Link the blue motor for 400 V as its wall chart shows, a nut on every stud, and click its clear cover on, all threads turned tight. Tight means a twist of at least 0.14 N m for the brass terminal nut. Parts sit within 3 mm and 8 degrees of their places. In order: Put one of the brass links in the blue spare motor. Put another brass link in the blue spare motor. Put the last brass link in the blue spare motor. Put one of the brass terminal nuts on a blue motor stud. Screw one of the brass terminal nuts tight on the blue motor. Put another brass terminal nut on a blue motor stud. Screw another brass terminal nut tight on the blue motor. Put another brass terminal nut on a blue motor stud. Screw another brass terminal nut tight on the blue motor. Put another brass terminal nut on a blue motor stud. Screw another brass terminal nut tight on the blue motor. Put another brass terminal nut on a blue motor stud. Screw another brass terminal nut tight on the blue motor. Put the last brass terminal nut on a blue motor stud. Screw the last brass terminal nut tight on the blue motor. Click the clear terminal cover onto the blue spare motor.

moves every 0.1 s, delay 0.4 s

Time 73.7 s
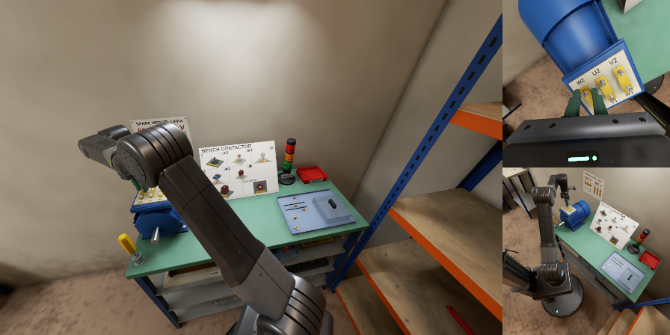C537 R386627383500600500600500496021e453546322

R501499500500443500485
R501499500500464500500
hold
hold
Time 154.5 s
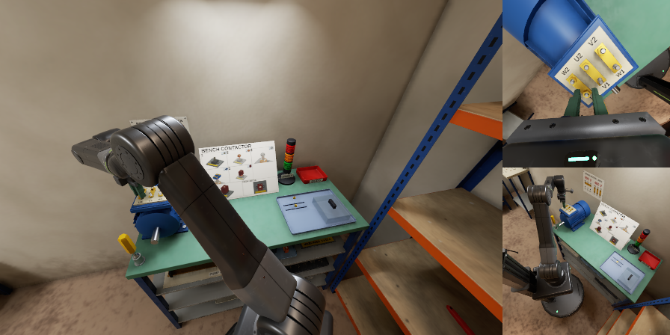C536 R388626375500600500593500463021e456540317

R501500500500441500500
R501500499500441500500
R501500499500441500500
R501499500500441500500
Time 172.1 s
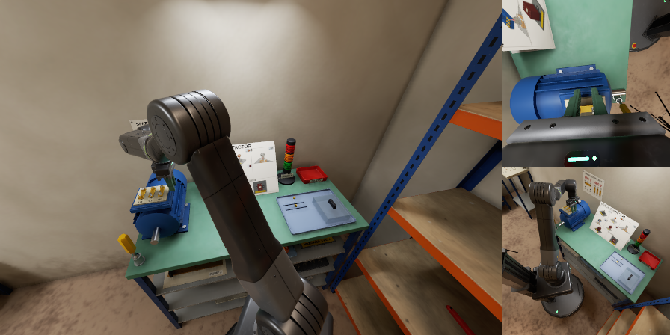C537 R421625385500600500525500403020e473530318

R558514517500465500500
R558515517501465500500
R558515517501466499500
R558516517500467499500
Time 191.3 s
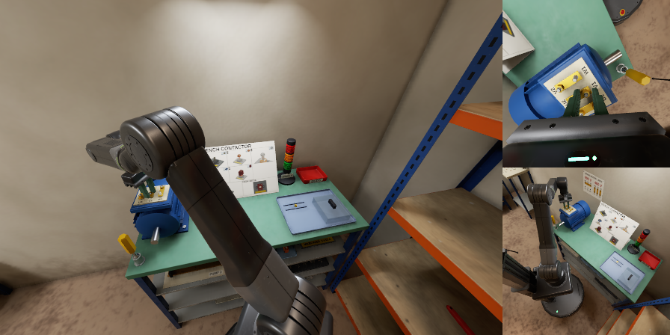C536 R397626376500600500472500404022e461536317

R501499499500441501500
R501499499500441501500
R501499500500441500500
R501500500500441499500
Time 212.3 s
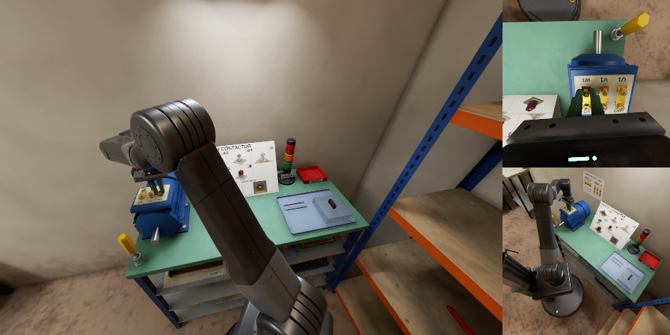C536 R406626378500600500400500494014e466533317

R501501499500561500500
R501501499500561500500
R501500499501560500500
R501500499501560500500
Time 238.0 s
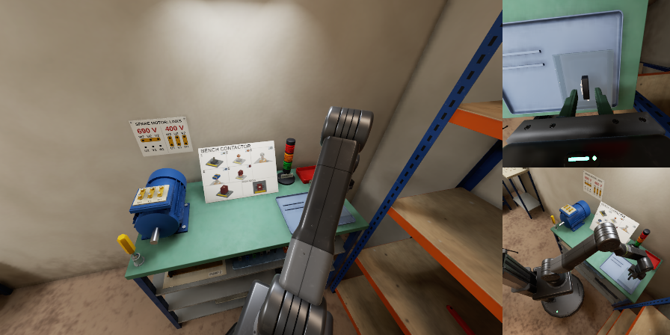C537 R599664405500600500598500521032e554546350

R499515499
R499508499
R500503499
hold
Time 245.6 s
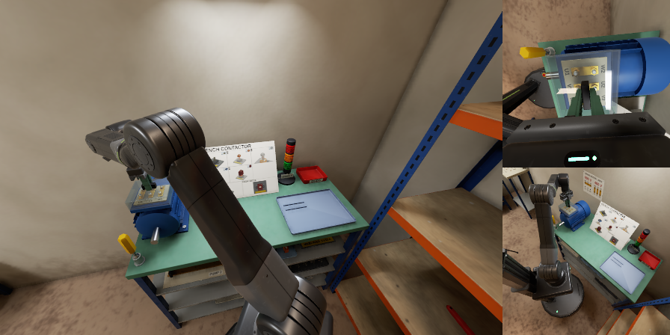C536 R396621381500600500479500598013e460537319

R502514499
hold
hold
R502510499
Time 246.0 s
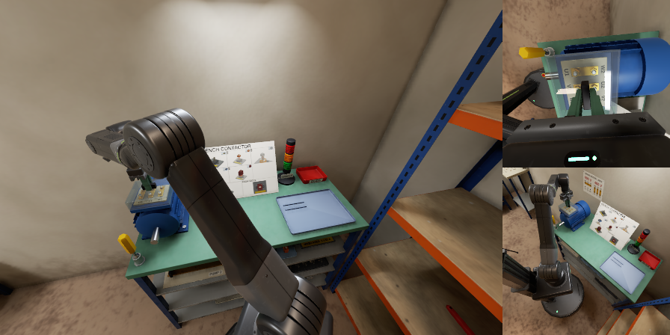C536 R396622381500600501479499598013e460538319

R502506499
R502502499
R502498499
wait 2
R502497499
hold
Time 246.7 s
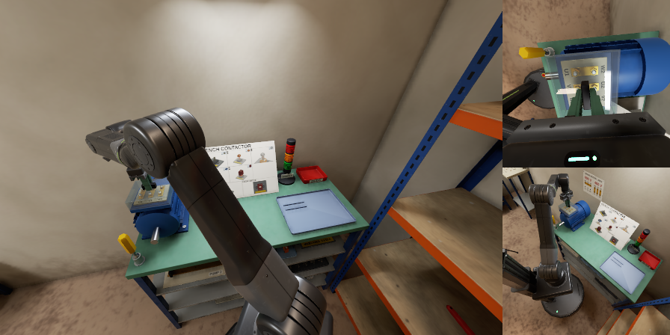C536 R396622381500600501479499598013e461537319

R502498499499500500532
hold
hold
hold
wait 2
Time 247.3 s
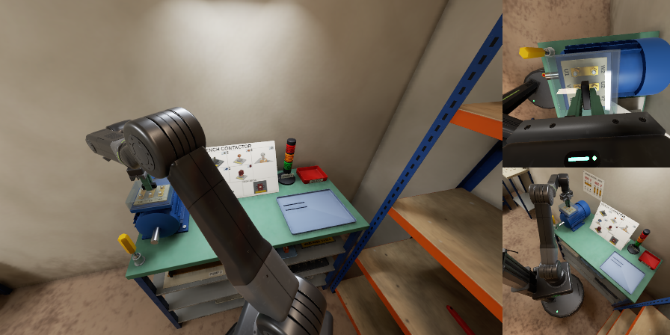C537 R397622381500600500479500598015e461537318

hold
hold
R501490499
R501478499500500500535
R505466496
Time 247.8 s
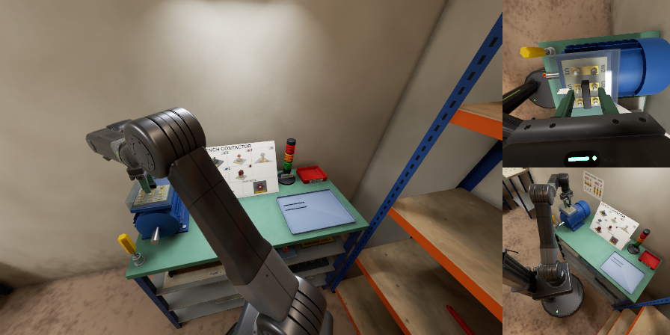C537 R397621381500600500479500598045e461537319

R510458492
R519456485
R526459479
R530466475
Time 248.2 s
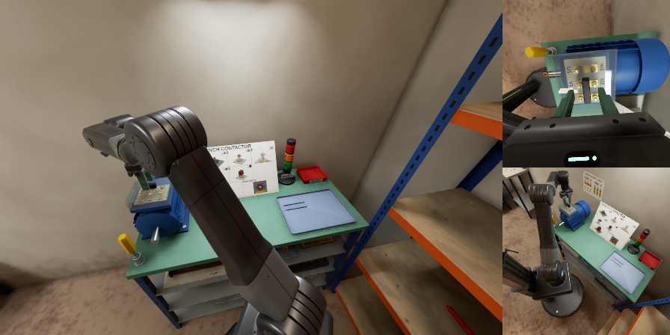C537 R397613380500600500479500598058e463535317

R530475476
R523488481
R515499488
R508503494
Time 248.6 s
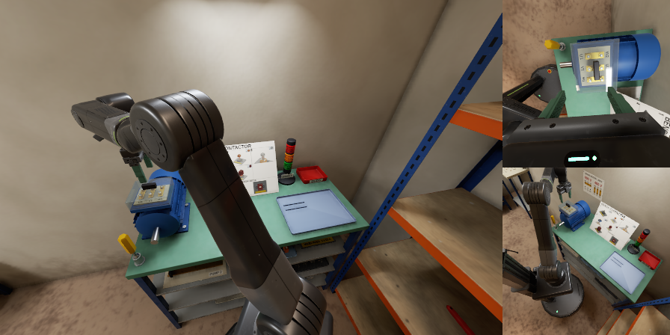C536 R407596372500600500479500598080e474526309

hold
hold
hold
hold
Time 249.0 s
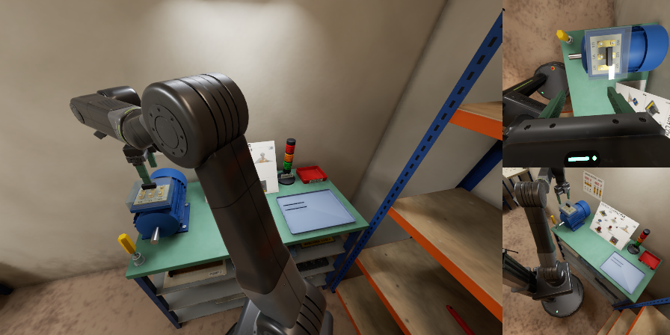C536 R414594366500600500479500598080e481521304

hold
hold
hold
hold
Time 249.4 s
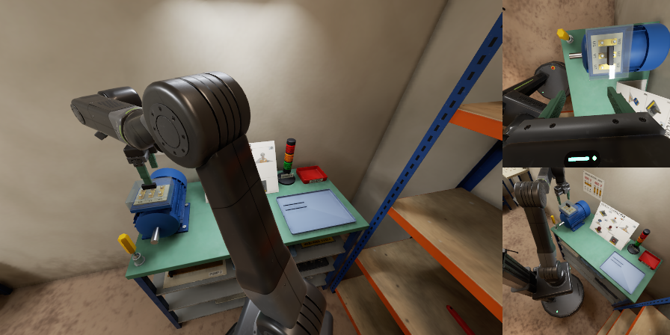C536 R414594366500600500479500598080e481521304

hold
hold
hold
hold
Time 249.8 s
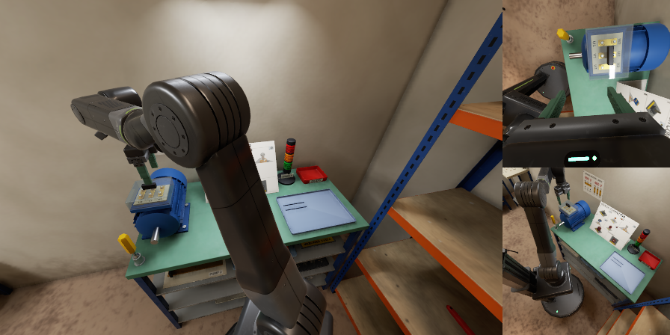C536 R414594366500600500479500598080e481521304

done
